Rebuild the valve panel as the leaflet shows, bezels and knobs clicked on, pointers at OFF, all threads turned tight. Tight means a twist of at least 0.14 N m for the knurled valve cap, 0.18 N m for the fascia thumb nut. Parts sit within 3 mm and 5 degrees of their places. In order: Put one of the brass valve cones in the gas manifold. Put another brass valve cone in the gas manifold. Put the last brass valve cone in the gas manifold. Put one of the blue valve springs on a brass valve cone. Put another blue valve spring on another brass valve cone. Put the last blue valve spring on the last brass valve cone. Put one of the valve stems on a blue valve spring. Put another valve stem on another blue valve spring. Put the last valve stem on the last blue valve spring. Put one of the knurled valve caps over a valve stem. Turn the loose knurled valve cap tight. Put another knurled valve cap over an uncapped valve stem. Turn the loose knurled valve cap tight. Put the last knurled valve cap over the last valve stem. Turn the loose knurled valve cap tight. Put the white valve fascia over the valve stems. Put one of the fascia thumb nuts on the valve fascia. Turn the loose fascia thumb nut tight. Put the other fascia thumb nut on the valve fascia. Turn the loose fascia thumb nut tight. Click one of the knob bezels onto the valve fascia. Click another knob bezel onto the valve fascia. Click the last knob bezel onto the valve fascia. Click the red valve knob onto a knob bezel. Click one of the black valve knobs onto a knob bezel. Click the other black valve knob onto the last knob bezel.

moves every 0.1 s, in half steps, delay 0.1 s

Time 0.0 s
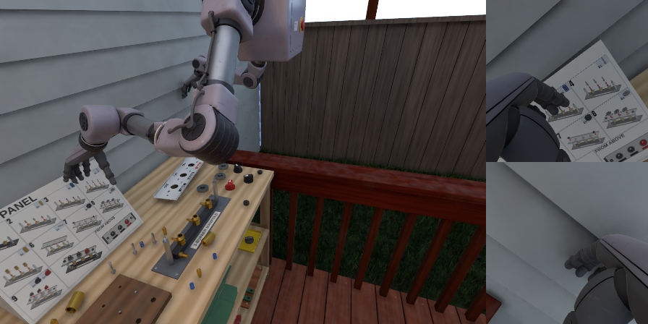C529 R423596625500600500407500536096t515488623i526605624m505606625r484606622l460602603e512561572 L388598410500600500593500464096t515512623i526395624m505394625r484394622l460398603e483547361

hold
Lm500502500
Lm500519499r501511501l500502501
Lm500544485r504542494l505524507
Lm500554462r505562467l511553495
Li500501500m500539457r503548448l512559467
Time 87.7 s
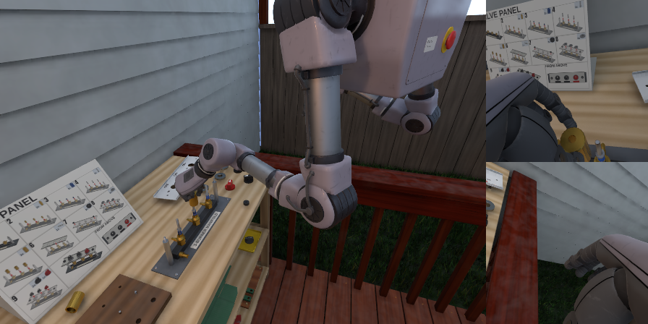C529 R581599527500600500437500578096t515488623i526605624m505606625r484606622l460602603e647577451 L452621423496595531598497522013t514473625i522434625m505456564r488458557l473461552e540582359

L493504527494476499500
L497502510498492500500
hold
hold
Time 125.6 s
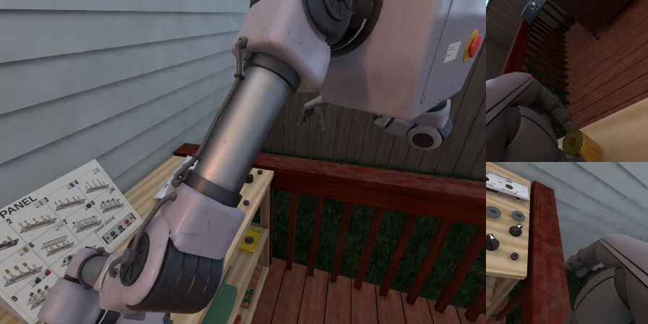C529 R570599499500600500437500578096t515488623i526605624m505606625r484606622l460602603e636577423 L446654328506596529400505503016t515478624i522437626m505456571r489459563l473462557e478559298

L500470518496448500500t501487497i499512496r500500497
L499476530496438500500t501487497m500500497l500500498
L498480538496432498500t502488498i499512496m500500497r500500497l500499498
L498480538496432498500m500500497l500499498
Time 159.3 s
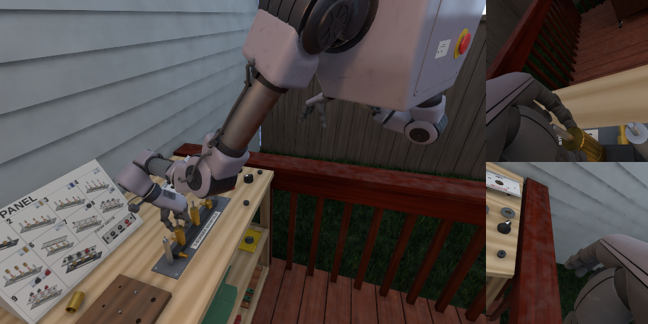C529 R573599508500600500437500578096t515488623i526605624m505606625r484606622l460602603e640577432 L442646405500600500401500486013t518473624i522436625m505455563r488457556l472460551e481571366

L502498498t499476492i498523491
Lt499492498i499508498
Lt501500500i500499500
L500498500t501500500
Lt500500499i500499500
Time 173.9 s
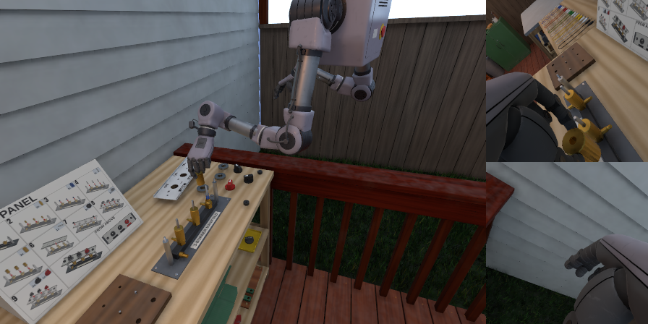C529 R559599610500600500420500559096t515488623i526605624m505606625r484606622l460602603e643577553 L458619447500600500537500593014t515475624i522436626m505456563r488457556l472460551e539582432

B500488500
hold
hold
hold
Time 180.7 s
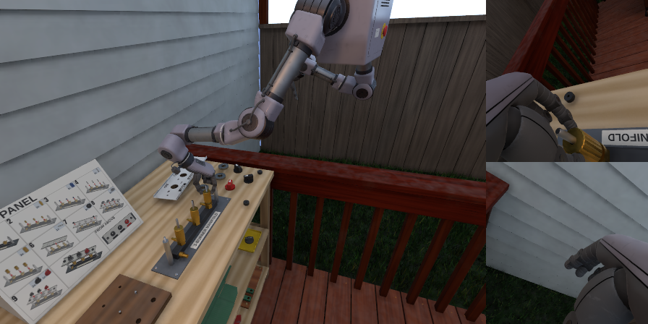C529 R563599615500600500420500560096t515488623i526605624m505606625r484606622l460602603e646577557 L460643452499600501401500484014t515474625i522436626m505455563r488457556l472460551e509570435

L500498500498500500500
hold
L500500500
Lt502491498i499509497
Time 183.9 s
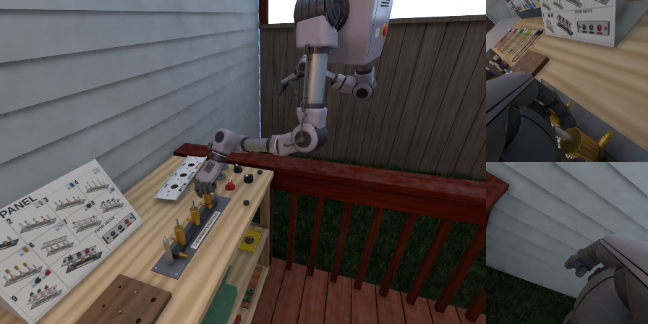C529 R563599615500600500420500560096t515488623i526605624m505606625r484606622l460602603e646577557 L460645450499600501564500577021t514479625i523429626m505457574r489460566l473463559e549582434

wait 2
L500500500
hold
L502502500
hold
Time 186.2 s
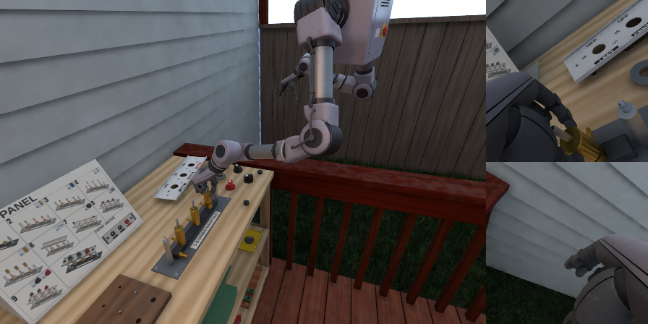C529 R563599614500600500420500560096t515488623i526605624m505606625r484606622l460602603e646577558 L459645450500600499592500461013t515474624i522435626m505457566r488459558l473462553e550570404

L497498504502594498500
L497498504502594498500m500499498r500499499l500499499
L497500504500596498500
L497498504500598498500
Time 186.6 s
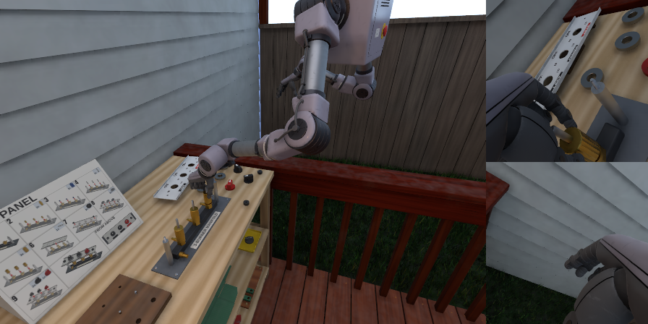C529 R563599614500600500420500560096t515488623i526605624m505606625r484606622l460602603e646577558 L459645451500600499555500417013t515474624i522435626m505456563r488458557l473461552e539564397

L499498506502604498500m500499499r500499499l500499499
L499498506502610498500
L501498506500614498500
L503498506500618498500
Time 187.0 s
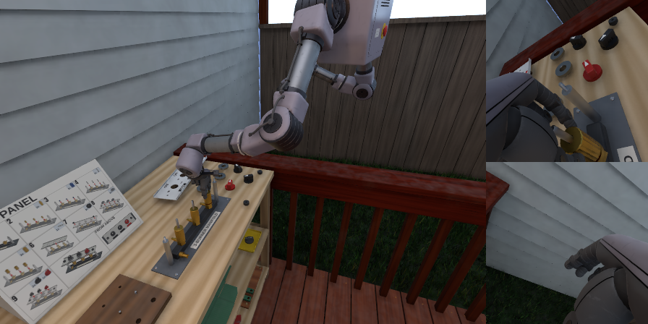C529 R563599614500600500420500560096t515488623i526605624m505606625r484606622l460602603e646577557 L459645451498600500476499403014t515474624i522435626m505455562r488457556l472460551e520563405

L503498506501620496500
L503498505499620496500
L503498505496620497500
L503498505496616497500
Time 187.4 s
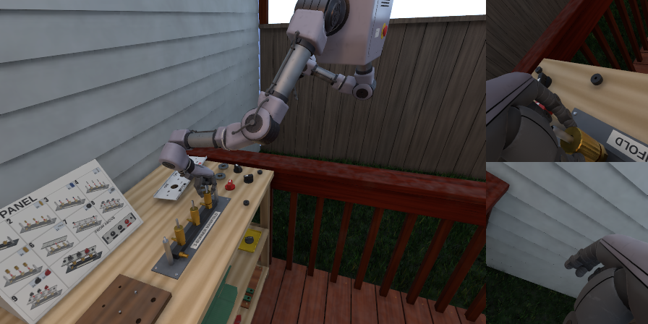C529 R563599614500600500420500560096t515488623i526605624m505606625r484606622l460602603e646577557 L460645452499600501412499453014t515474624i522435626m505455562r488457556l472460551e510569428

L503496505498580498500
L501496504498536498500
hold
hold
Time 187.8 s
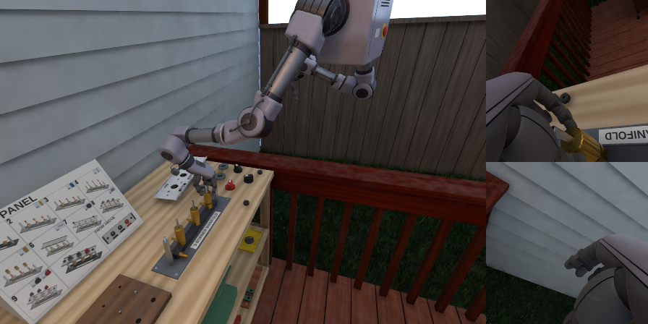C529 R563599614500600500420500560096t515488623i526605624m505606625r484606622l460602603e646577557 L460645452500600501401500487014t516474624i522435626m505455562r488457556l472460551e508570437

Lt500490498i499509497
Lt500496499i500504499
L500498502498498500500t500501500i500499500
L500498502498494500500
L500498502500482500500i500499500
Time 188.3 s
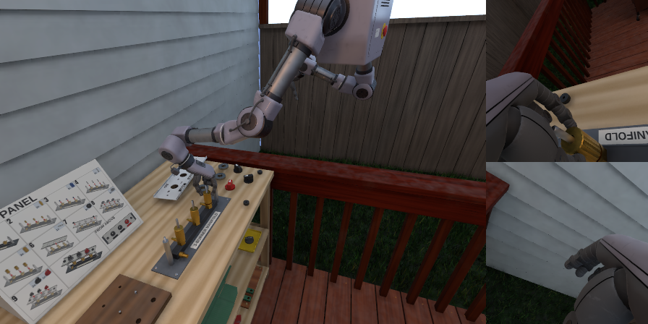C529 R563599614500600500420500560096t515488623i526605624m505606625r484606622l460602603e646577558 L460645452500600500401500485017t516476624i522433626m505455562r488457556l472460551e508570437

L500500500500466500500t500501500
L498500498500434500500t500502500i500498500
L496500497500404500500t500504500i500497500
L497500495500386500500
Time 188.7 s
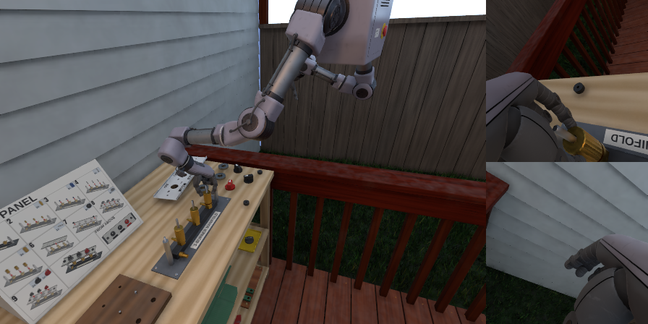C529 R563599615500600500420500560096t515488623i526605624m505606625r484606622l460602603e646577558 L460645452500600499416499445020t515478624i522432626m505455562r488457556l472460551e510568426

L497500495502382500500t500501500i500497500m500501503r500501503l500501502
L498500498502382500500m500502507r500501505l501502505
L498500498502380500500m500502508r500501505l501502505
L501500496502382500500m500501507r500501506l500501505
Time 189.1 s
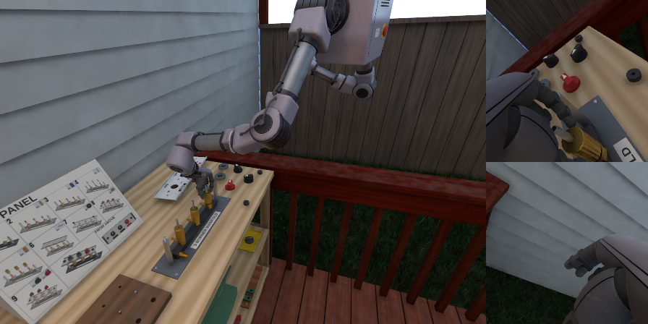C529 R563599614500600500420500560096t515488623i526605624m505606625r484606622l460602603e646577558 L459645452500600498484499401021t515479624i523429626m505457569r488458560l473462555e521563404

L501500496502386502500m500500505r500501505l500500504
L501500496502392502500r500501504
L500500498502400502500
L500500498501404504500
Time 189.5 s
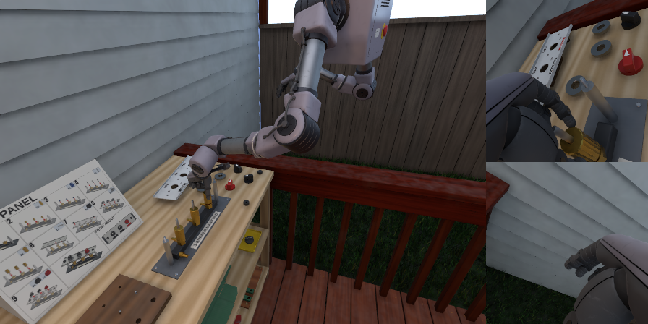C529 R563599614500600500420500560096t515488623i526605624m505606625r484606622l460602603e646577558 L459645451502600500557499418021t515479624i523429626m505457574r489460566l473462559e536563397

L502498498499406504500
L504500499500404502500
L502500498500396502500
L502502498498388502500
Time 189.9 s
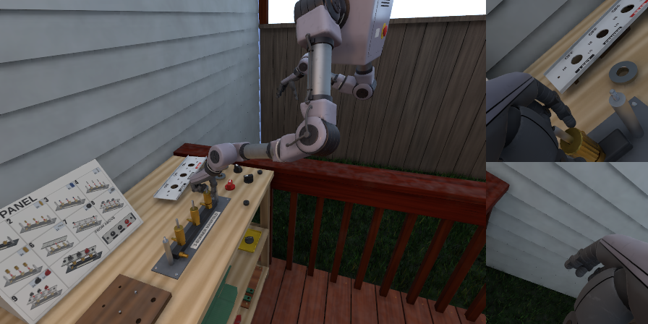C529 R563599614500600500420500560096t515488623i526605624m505606625r484606622l460602603e646577557 L459645450502600501596499472021t515479624i523429626m505457574r489460566l473462559e550571406

L504500501496384501500
L504500501496380501500
L502498500498378502500
L502500500498386502500
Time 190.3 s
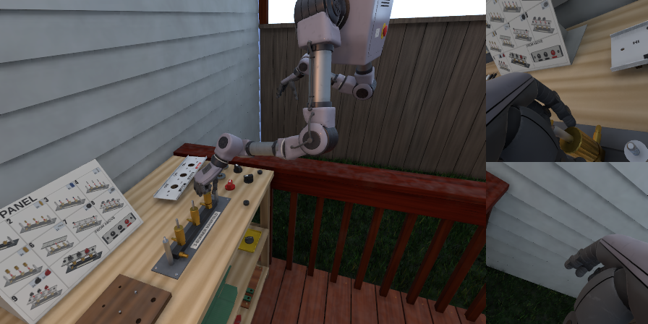C529 R563599614500600500420500560096t515488623i526605624m505606625r484606622l460602603e646577557 L460645450501600502586499551021t515479624i523429626m505457574r489460566l473462559e553580425

L502498502496422501500
L502498502496468499500
hold
hold
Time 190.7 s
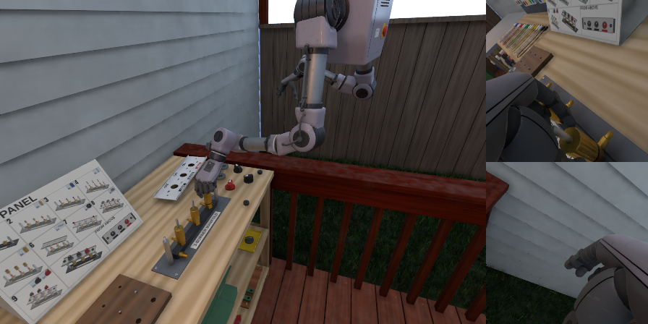C529 R563599614500600500420500560096t515488623i526605624m505606625r484606622l460602603e646577557 L461645450500600501563500577021t515479624i523429626m505457574r489460566l473462559e549582434

Lt500499500i500502500
L500500500t500495500i500505500
L500500500500502500500i500506500
L500500500500504500500t499496500i499506500
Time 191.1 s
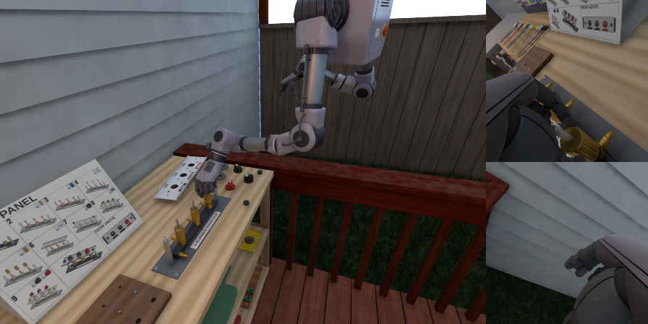C529 R563599614500600500420500560096t515488623i526605624m505606625r484606622l460602603e646577558 L460645450500600500564500577016t515475624i522432626m505457574r489460566l473462559e549582434

L500500500500508500500t500496500i500501500
L500500500500512500500t500498500i500504499
L500500498500522500500t500494499i499508498m500500499r500500499l500500499
L498500498500536500500t501491497i499513496m500500497r500500497l500500497
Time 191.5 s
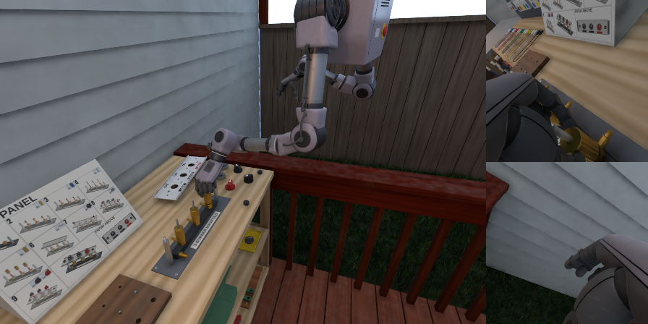C529 R563599614500600500420500560096t515488623i526605624m505606625r484606622l460602603e646577558 L460645450500600500571500571014t515474625i522434626m505457573r489460566l473462559e551582432

L498502498500568500500t501489497
L498502498500598498500t501488497i499513496m500500497r500500497l500500498
L496500497500612500500i499512497m500500497r500500497l500500498
L496500499500616500500m500500497l500500498
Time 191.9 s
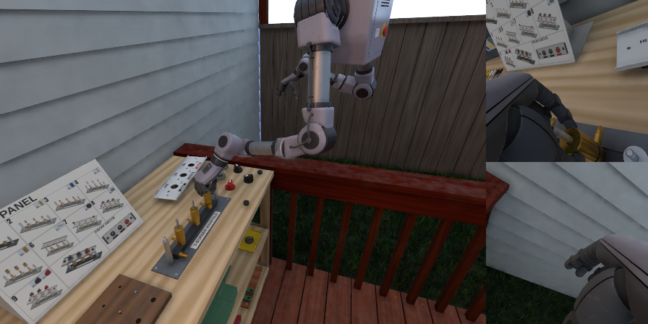C529 R563599615500600500420500560096t515488623i526605624m505606625r484606622l460602603e646577558 L460645450501600500598499519013t515475624i522436625m505457569r489460561l473462556e554577417

L498500500500614500500m500500497r500500497l500500498
L496500499502608500500
L496500499502604500500m500500497r500499497l500499498
L498500500502598498500
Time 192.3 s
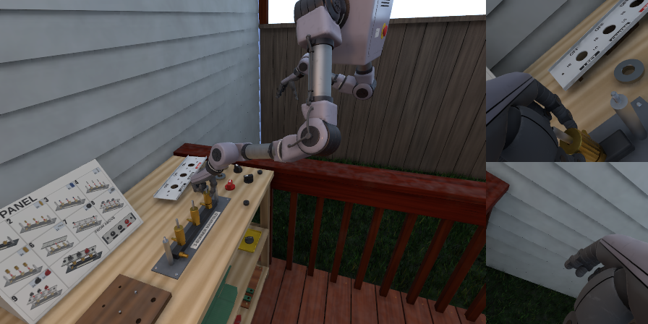C529 R563599614500600500420500560096t515488623i526605624m505606625r484606622l460602603e646577558 L459645450500600499584499445013t516475624i522436626m505457566r488459558l473462553e546568401

L498502502500596498500
L498502502500598498500m500499498r500499499l500499498
L498500502500596498500
L498500502502602498500
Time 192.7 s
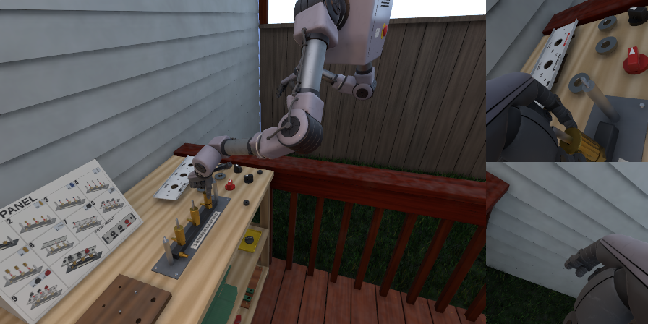C529 R563599614500600500420500560096t515488623i526605624m505606625r484606622l460602603e646577557 L459645451500600498539498408014t516475624i522436626m505456564r488458557l472461551e534563397

L499500504502612498500
L499500504502618498500
L499500504501620496500
L501500504501620496500
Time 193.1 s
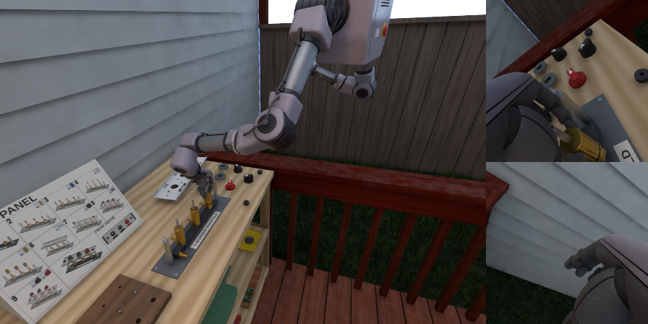C529 R563599614500600500420500560096t515488623i526605624m505606625r484606622l460602603e646577557 L459646451499600499454499411014t516474624i522435626m505456563r488458556l472460551e516565411

L501500504498618498500
L503500505498616498500
L503500505498614498500
L501498504498578498500
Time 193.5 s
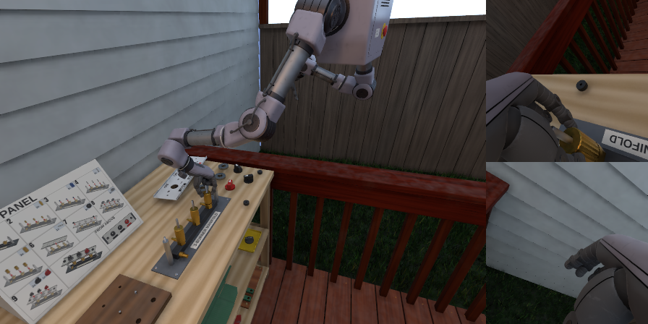C529 R563599614500600500420500560096t515488623i526605624m505606625r484606622l460602603e646577557 L460645451500600500404500472014t516474624i522435626m505456563r488458556l472460551e508570433

L501498504498534498500
hold
hold
Lt499491498i499510497m500499500r500499499l500499500
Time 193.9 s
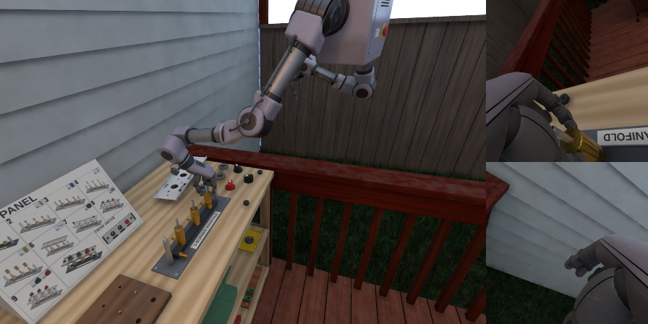C529 R563599614500600500420500560096t515488623i526605624m505606625r484606622l460602603e646577557 L460645451500600499401500486014t515475624i522435626m505455563r488457556l472460551e508570438

Lt500496499i500504499m500499500r500499500
L499500504500498500500t501500500i500499500m500501500r500501500l500501500
L499500504500494500500t500501500m500501500r500501501l500501500
L500500502500484500500i500499500
L500500502500466500500t499501500
L498502500500432502500t500502500i500498500
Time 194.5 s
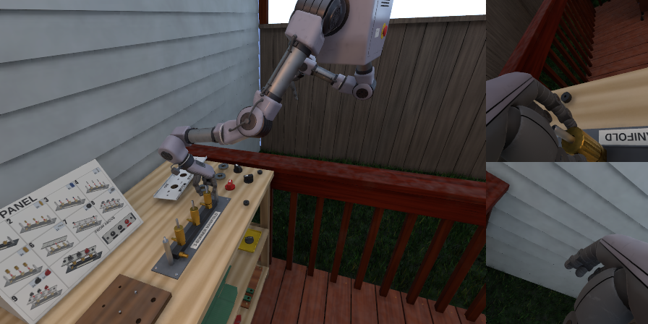C529 R563599615500600500420500560096t515488623i526605624m505606625r484606622l460602603e646577558 L460645452500600499402500478017t516476624i522433626m505456563r488458557l472461551e508570435

L496502497500402502500t500505500i501494500m500500503r500501502l500501502
L497500495500386500500t500504500i501495500m500500506r500501505l500501504
L497498495502382500500t499501500m500501507r500501505l501502505
L498498498502382502500t499499500m500500506r500501506l500501505
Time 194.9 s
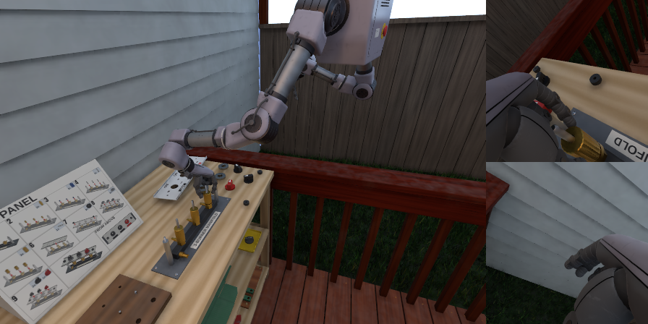C529 R563599614500600500420500560096t515488623i526605624m505606625r484606622l460602603e646577558 L459646452500600498438499422023t516480624i523428626m505456568r489459560l473462554e514566415

L499500496502382502500i500501499m500500505l500500504
L499500496502386502500t500499500r500500503l500500503
L499500496502388502500m500500502
L501500496502396502500r500500501
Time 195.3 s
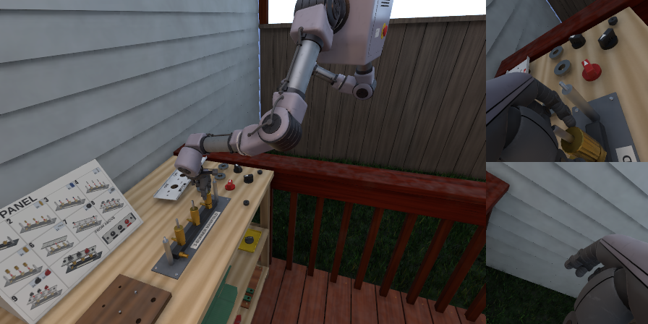C529 R563599614500600500420500560096t515488623i526605624m505606625r484606622l460602603e646577558 L459646451501600498515498401021t515479624i523429625m505457573r489460565l473463559e528562398

L502500498501402504500
L502500498501406504500
L502500500499406504500
L502500498499404504500
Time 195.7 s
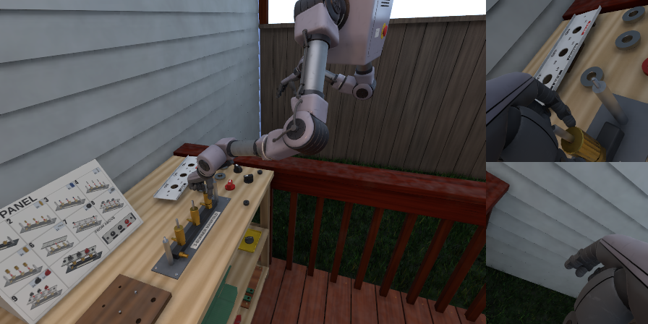C529 R563599614500600500420500560096t515488623i526605624m505606625r484606622l460602603e646577558 L459646450502600500575498434021t515479624i523429625m505457574r489460566l473463559e544567400

L502500500497398504500
L504500499497388504500
L502500500497384504500
L504500499498382502500
